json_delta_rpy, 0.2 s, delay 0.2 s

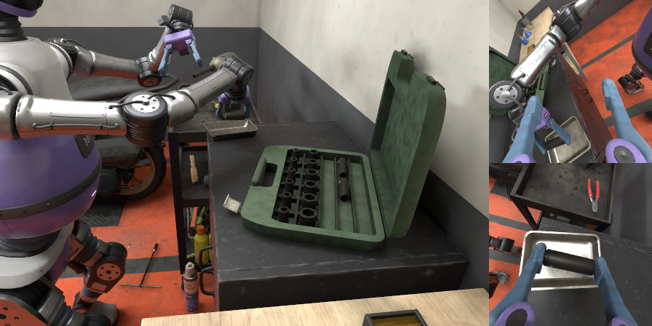R 603 127 78, 0 60 -80, 100 0 0, 78. L 444 95 242, 1 -84 -55, -95 16 -26, 100. Camera 499 -980 485, 12 88 -47, 99 -12 2

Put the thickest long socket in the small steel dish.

{"right": {"position": {"x": -2.3, "y": 5.5, "z": -3.2}, "rotation": {"roll": -0.1, "pitch": 0.0, "yaw": 0.2}, "grip": 0.68}}
